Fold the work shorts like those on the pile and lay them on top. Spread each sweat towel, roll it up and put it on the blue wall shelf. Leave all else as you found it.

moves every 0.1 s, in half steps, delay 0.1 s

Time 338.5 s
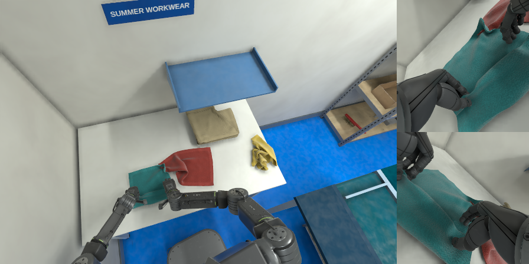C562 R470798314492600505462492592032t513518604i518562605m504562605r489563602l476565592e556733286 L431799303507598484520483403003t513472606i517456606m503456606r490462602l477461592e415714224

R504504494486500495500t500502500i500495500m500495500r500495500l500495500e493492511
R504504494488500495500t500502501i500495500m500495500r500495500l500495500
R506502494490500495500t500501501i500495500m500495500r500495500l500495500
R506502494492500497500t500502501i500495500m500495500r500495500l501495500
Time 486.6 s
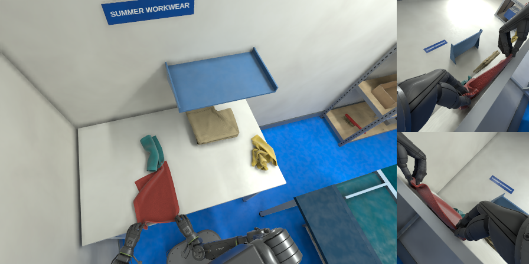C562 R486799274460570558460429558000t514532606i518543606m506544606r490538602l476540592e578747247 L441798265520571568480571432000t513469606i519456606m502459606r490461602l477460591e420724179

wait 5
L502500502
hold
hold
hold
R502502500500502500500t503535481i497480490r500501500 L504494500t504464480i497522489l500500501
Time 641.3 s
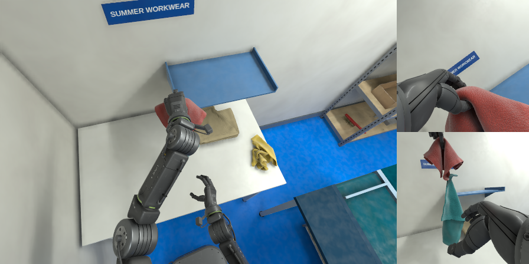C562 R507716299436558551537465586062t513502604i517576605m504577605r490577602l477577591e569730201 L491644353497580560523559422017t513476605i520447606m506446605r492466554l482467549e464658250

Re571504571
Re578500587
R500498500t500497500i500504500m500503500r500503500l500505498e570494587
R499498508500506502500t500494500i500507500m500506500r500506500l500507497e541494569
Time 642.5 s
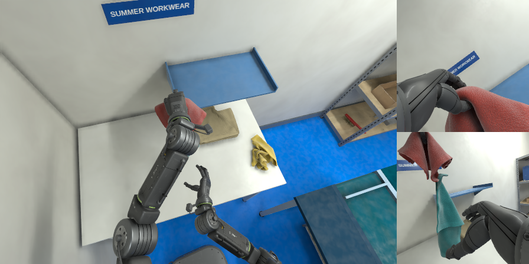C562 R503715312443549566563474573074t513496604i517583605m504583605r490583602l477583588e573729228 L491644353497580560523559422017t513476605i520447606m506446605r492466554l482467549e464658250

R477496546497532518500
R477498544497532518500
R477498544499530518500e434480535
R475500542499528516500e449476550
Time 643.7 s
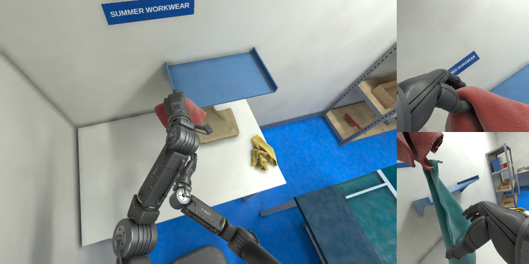C562 R491719335457542580584487552074t513496604i517583605m504583605r490583602l477583588e552719247 L491644353497580560523559422017t513476605i520447606m506446605r492466554l482467549e464658250

R483522537e485472539
R486516533
R490512525
hold
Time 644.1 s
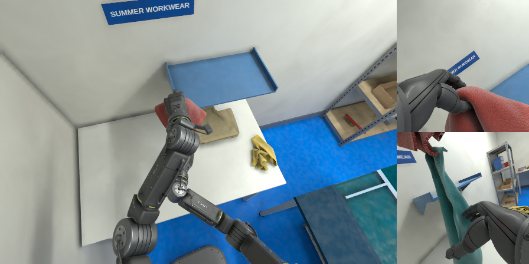C562 R489723341457542580584487552074t513496604i517583605m504583605r490583602l477583588e550715252 L491644353497580560523559422017t513476605i520447606m506446605r492466554l482467549e464658250

hold
hold
hold
hold
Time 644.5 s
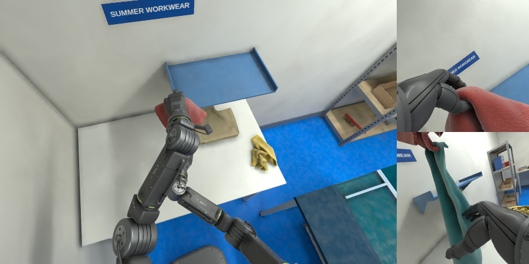C562 R488723342457542580584488553074t513496604i517583605m504583605r490583602l477583588e550715253 L491644353497580560523559422017t513476605i520447606m506446605r492466554l482467549e464658250

hold
hold
R500496496
hold
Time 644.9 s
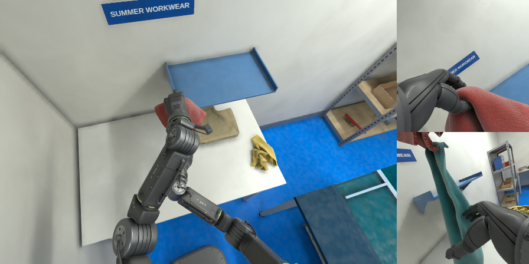C562 R488723342457542580584488553074t513496604i517583605m504583605r490583602l477583588e550715253 L491644353497580560523559422017t513476605i520447606m506446605r492466554l482467549e464658250

hold
R500498498
hold
hold
hold
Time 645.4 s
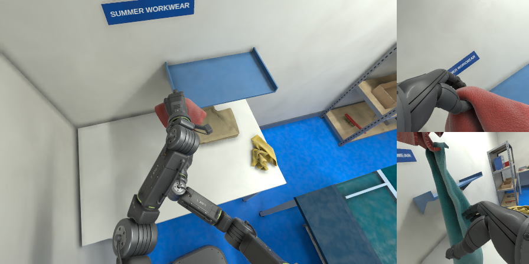C562 R488723342457542580584488553074t513496604i517583605m504583605r490583602l477583588e550715253 L491644353497580560523559422017t513476605i520447606m506446605r492466554l482467549e464658250

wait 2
Rt500505500i500496500m500496500r500497500l500497501
R502498498t500506500i500495500m500495500r500496500l500496502
R502498500t500506500i500496500r500496500l500498501
Rt500506500i500496500m500495500r500496500l500497501
R504498500t499506500i500496500m500495500r500496500l500497501
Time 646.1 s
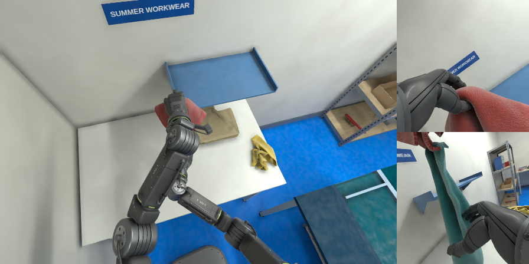C562 R488723342457542580584488553063t513502604i517578605m504578605r490579602l477580590e550715253 L491644353497580560523559422017t513476605i520447606m506446605r492466554l482467549e464658250

R504498500t499506500i500496500m500495500r500496500
R504496500t500505500i500496500m500495500r500496500l500494501
R502496500t500505500i500496500m500495500r500496500l500491501
R502496500t500505500i500496500m500495500r500495500
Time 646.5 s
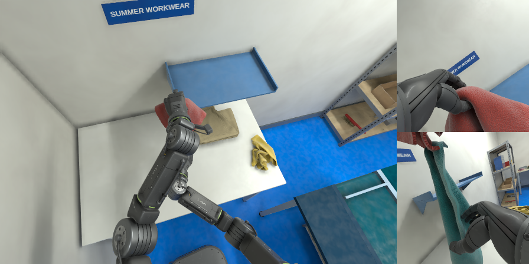C562 R489723342457542579584488553051t513509604i517573605m504572605r490574602l477574591e550715253 L491644353497580560523559422017t513476605i520447606m506446605r492466554l482467549e464658250

R502498502t500504500i500496500m500495500r500495500l500494500
R504498502t500504500i500495500m500495500r500495500l500494500
Rt500503500i500495500m500495500r500495500l500494500
R504498500t500503500i500495500m500495500r500495500l500494500
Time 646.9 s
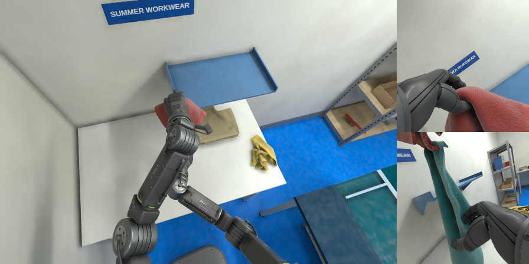C562 R489723343457542579584488553040t513514604i517568605m504565605r490568602l477565592e550715253 L491644353497580560523559422017t513476605i520447606m506446605r492466554l482467549e464658250

Rt500504500i500495500m500495500r500495500l500494500
R502498500i500495500m500495500r500495500l500495500
R502498500t500504500i500494500m500495500r500495500l500495500
R502496500t500504500i500494500m500495500r500495500l500495500
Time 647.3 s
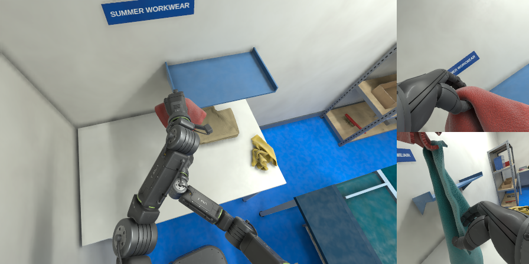C562 R489723343457542580584488553030t513518604i517561605m504559605r490561602l477558592e550715253 L491644353497580560523559422017t513476605i520447606m506446605r492466554l482467549e464658250

Rt500504500i500494500m500495500r500495500l500495500
Rt500504500i500494500m500495500r500495500l500495500
Rt500504500i500494500m500495500r500494500l500495500
Rt500504500i500494500m500494500r500494500l500495500
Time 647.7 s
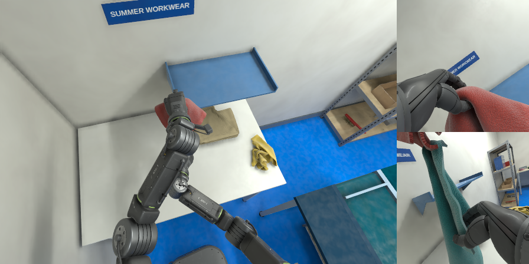C562 R490723344457542580584488553018t513522604i517554606m504553606r490555602l476552592e550715254 L491644353497580560523559422017t513476605i520447606m506446605r492466554l482467549e464658250

Rt500504500i500494500m500494500r500494500l501495500
Rt500505500i500494500m500494500r500494500l501495500
Rt500505500i500494500m500494500r500494500l500495500
Rt500505500i500493499m500494499r500494500l500495500
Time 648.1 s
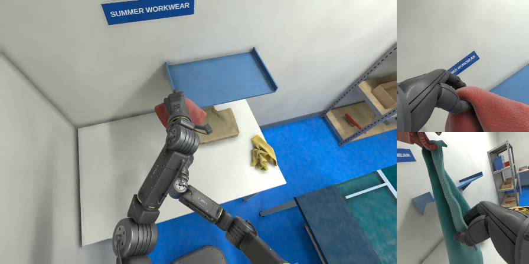C562 R490723344457542580584488553006t513527605i517547606m504546606r490548603l477545592e550715254 L491644353497580560523559422017t513476605i520447606m506446605r492466554l482467549e464658250

Rt500505500i500493498m500494499r500494500l500495500
Rt500505500m500495500r500494499
Rt500507500i500495499r500495499
Rt501510497m500497498
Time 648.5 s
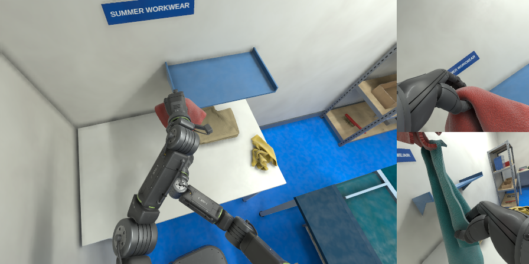C562 R490723344457542580584488553000t513529606i518542605m504541607r490540602l477540592e550715254 L491644353497580560523559422017t513476605i520447606m506446605r492466554l482467549e464658250

Rt502524490i499488495m500492495
Rt504535482i498482491m501488493
Rt504537481i496482491m502488494
hold
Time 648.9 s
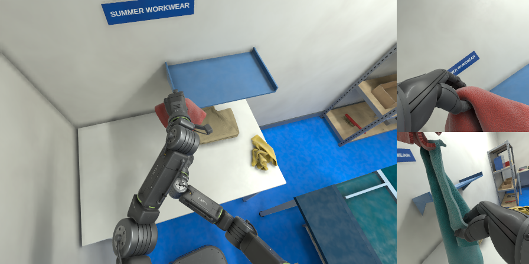C562 R490723344457542580584488553000t513532605i519540605m502540606r490538602l477540592e550715254 L491644353497580560523559422017t513476605i520447606m506446605r492466554l482467549e464658250

hold
Ri497481490
hold
hold
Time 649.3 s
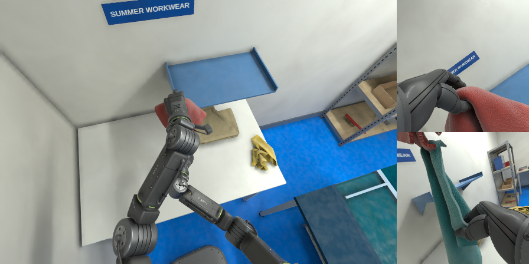C562 R490723344457542580584488553000t513533605i518542605m502540606r490538602l477540592e550715254 L491644353497580560523559422017t513476605i520447606m506446605r492466554l482467549e464658250

hold
hold
hold
hold
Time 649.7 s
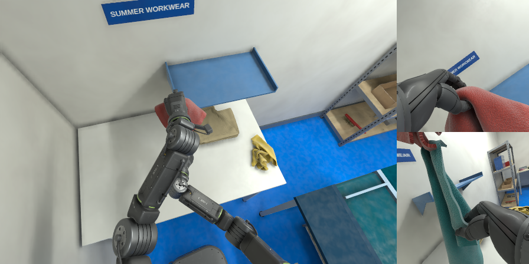C562 R490723344457542580584488553000t513533605i518542605m502540606r490538602l477540592e550715254 L491644353497580560523559422017t513476605i520447606m506446605r492466554l482467549e464658250

hold
hold
hold
hold
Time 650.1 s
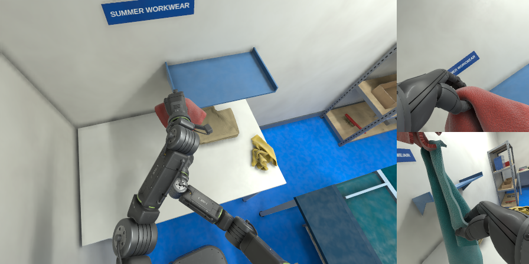C562 R490723344457542580584488553000t513533605i518542605m502540606r490538602l477540592e550715254 L491644353497580560523559422017t513476605i520447606m506446605r492466554l482467549e464658250

hold
hold
hold
R500498496500498498500 L491498493
R500496494500496496500 L483496489e480496497
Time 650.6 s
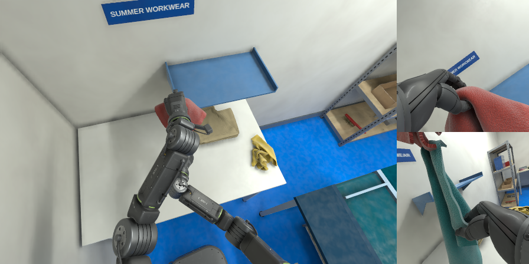C562 R490723344457542580584488553000t513533605i518542605m502540606r490538602l477540592e550715254 L491644353497580560523559422017t513476605i520447606m506446605r492466554l482467549e464658250

R497492492501492492500 L469496486e461494493
R495490488501490488500 L459496483498502500500e451488491
R495488486501486484500 L444500478e439494486
R493486484501484482500 L436502475e435500483
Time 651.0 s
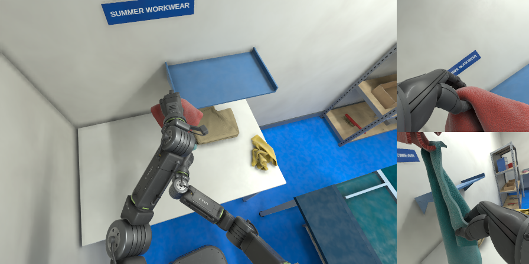C562 R489722343455544578581483556000t513533605i518542605m502540606r490538602l477540592e552715254 L486643351497580560523559422017t513476605i520447606m506446605r492466554l482467549e456658248

R493484484501482482500 L432504473498500498500
R493484486501482482500 L430506475496500498500
R493484486501482480500 L432508475
R493484486501482480500 L432508475496502500500
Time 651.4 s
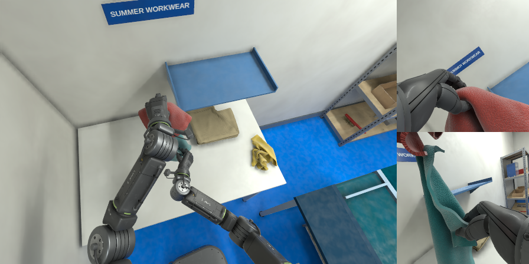C562 R488720340453549573573475564000t513534605i518542605m502540606r490538602l477540592e556716254 L475644347498581558523557421017t513476605i520447606m506446605r492466554l482467549e446660245

R493484486501480480500 L434510477
R491484487501480480500 L436514477498502498500
R491486487501480480500 L438516476498500498500
R491486489501482480500 L438518476496500498500
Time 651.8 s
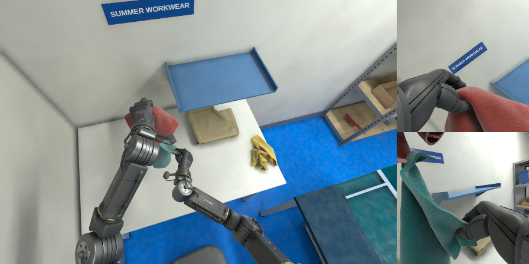C562 R486718339451555568562467571000t513534605i518542605m502540606r490538602l477540592e559716256 L464647344499582557522556420017t513476605i520447606m506446605r492466554l482467549e439663241

R493486490501482480500 L440520478
R493486490501482480500e518488521 L440520478
R491488491501480482500 L444524478498502500500
R491488491501480482500 L444526480498502500500
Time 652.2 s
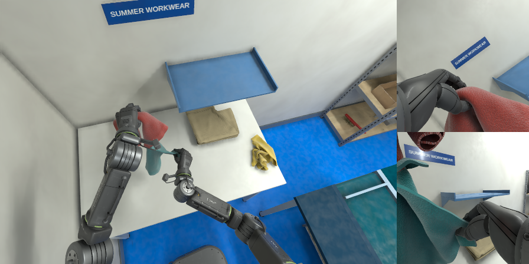C562 R484716337451560563550460577000t513534605i518542606m502540606r490538602l477540592e562714258 L453650341500583556523554419017t513476605i520447606m506446605r492466554l482467549e432666237

R491488493501482480500 L444524480496502500500
R491488493501482480500 L444522480
R492488495501482480500 L444522478
R490488497501480480500 L446522478498500500500
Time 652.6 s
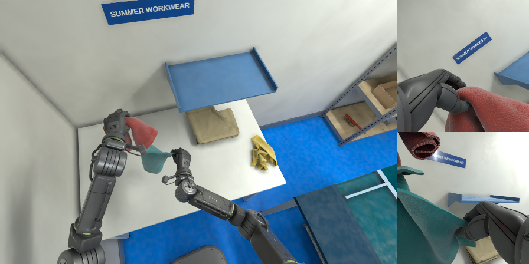C562 R483714336452566558537455581000t513534605i518542606m502540606r490538602l477540592e564713261 L444655338500584555522553418017t513476605i520447606m506446605r492466554l482467549e427669232

R490490497501480480500 L446524478496500498500
R490490497501480480500 L446524480
R490490497501482480500 L448528480496502500500
R490490497499482482500 L449530482
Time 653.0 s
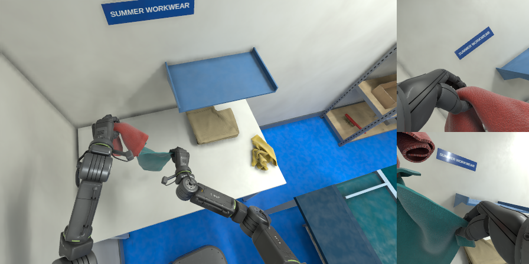C562 R481713336454571553522451584000t513534605i518542606m502540606r490538602l477540592e565710264 L434659335501585553522552417017t513476605i520447606m506446605r492466554l482467549e423672227

R490490499499482482500 L451532482498502500500
R488490501501482480500 L453534481
R488492501501480480500 L453536481498500498500
R488492501501480480500 L455536481
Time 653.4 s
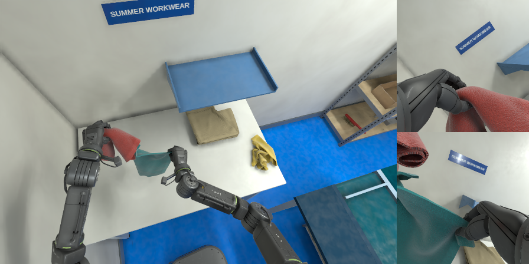C562 R479712336457576548508450586000t513534605i518542606m502540606r490538602l477540592e566707267 L426665332501585552521551417017t513476605i520447606m506446605r492466554l482467549e419674223

R488494501501480480500 L457538483496500500500
R488492503501482480500 L459540483
R488494503501482480500 L459542483496502500500
R488492505501482482500 L461542485
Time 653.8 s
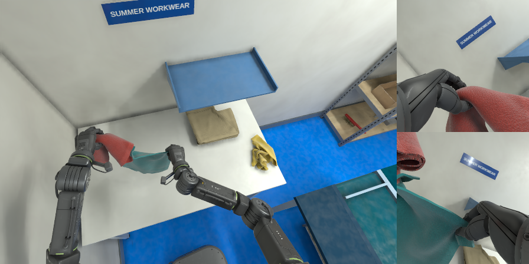C562 R476711336461581544492449586000t513534605i518542606m502540606r490538602l477540592e565703270 L418672329501586551521549416017t513476605i520447606m506447605r492466554l482467549e416677218

R488494503501482482500e498468524 L463544485
R490494505501482482500 L465544484498500498500
R490494505499482482500 L471540486
R492494503499484484500 L475536488498500500500
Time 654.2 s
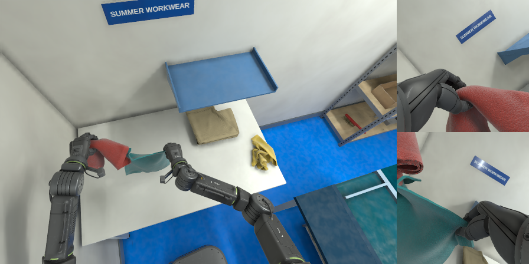C562 R474711337466585541478451584000t513534605i518542606m502540606r490538602l477540592e565699274 L412679327503587549521548415017t513476605i520447606m506447605r492466554l482467549e415679215

R494494502499488488500 L481528491498500500500
R496496500499492490500 L487522493
R498496498500494494500 L494512494
R500498498
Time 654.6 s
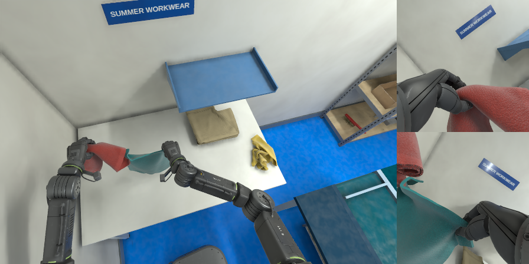C562 R473710338469587538469453583000t513534605i518542606m502540606r490538602l477540592e565696276 L408684326503587549521547414017t513476605i520447606m506447605r492466554l482467549e414681213

hold
hold
hold
hold
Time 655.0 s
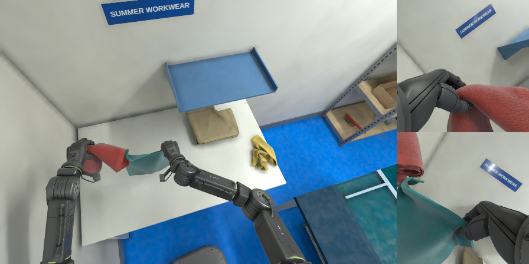C562 R472711337470588538468453582000t513534605i518542606m502540606r490538602l477540592e564696276 L408685326503587549521547414017t513476605i520447606m506447605r492466554l482467549e414681213

R504498498 L506498498
R506498498
hold
L506496498
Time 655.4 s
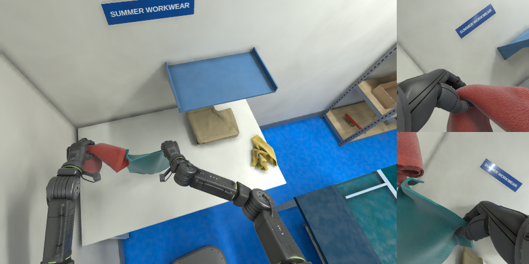C562 R473711337470588538468453582000t513534605i518542606m502540606r490538602l477540592e565696276 L408685326503587549521547414017t513476605i520447606m506447605r492466554l482467549e414681213

hold
hold
hold
hold
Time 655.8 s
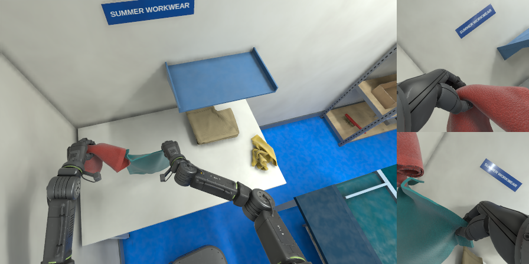C562 R473711337470588538468453582000t513534605i518542606m502540606r490538602l477540592e565696276 L408685326503587549521547414017t513476605i520447606m506447605r492466554l482467549e414681213

hold
L504498498
hold
hold
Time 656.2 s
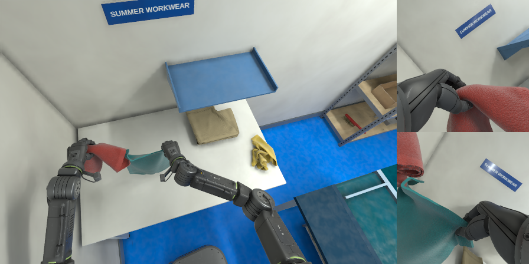C562 R473711337470588538468453582000t513534605i518542606m502540606r490538602l477540592e565696276 L408685326503587549521547414017t513476605i520447606m506447605r492466554l482467549e414681213

hold
hold
hold
hold
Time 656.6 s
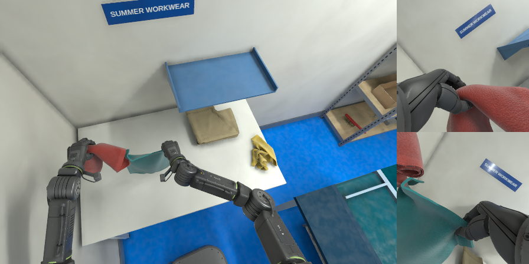C562 R473711337470588538468453582000t513534605i518542606m502540606r490538602l477540592e565696276 L408685326503587549521547414017t513476605i520447606m506447605r492466554l482467549e414681213

hold
hold
hold
hold
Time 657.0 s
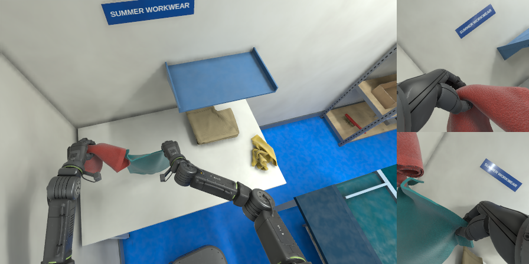C562 R473711337470588538468453582000t513534605i518542606m502540606r490538602l477540592e565696276 L408685326503587549521547414017t513476605i520447606m506447605r492466554l482467549e414681213

hold
hold
hold
hold
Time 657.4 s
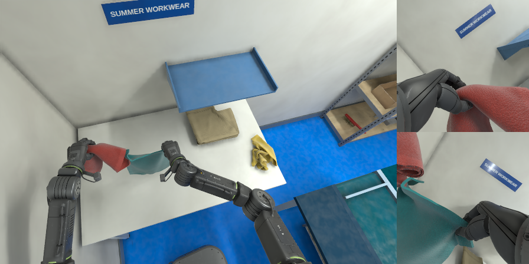C562 R473711337470588538468453582000t513534605i518542606m502540606r490538602l477540592e565696276 L408685326503587549521547414017t513476605i520447606m506447605r492466554l482467549e414681213

hold
hold
hold
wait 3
B503499501
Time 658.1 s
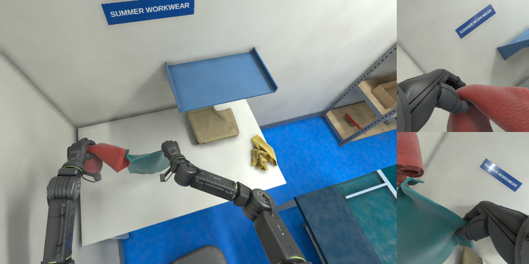C562 R473711337470588538468453582000t513534605i518542606m502540606r490538602l477540592e565696276 L408685326503587549521547414017t513476605i520447606m506447605r492466554l482467549e414681213

B508497502
B516495504
B524492506
R503502508500500500500 B531490509
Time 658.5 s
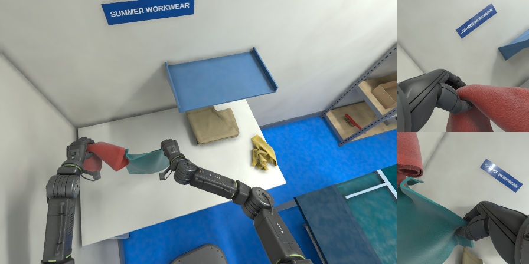C562 R471710341469587538467453582000t513534605i518542606m502540606r490538602l477540592e563696283 L407684329502587549522547415017t513476605i520447606m506447605r492466554l482467549e414681219

R502502506 B537488510
B542487511
B545485512
B547484513
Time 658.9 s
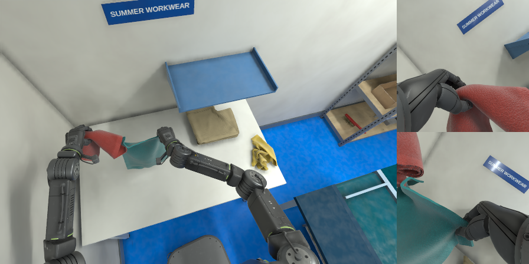C562 R464711358468587537464453581000t513534605i518542606m502540606r490538602l477540592e558696303 L400685344501587549524547415017t513476605i520447606m506447605r492466554l482467549e411681234

B549484513
B549485513
B548485513
B545485513
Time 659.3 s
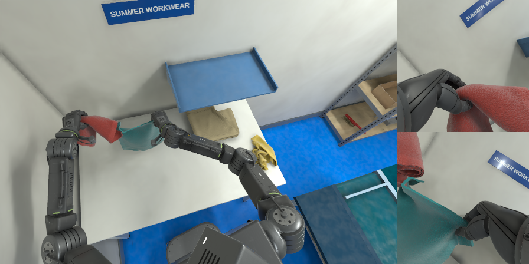C562 R456711378467587535461453579000t513534605i518542606m502540606r490538602l477540592e552696327 L392685361499587549528547416017t513476605i520447606m506447605r492466554l482467549e407681251

B542486511
B537488510
B531490508
B524492507
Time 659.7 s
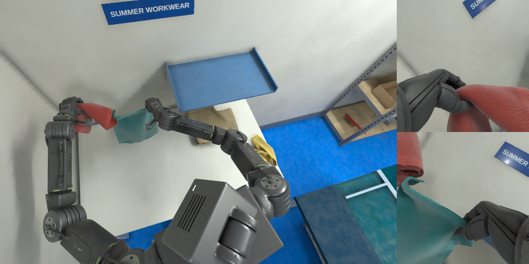C562 R448711394466587534458453578000t513534605i518542606m502540606r490538602l477540592e546696345 L385685375497587548531547417017t513476605i520447606m506447605r492466554l482467549e404681264

B517495505
B509497503
hold
hold
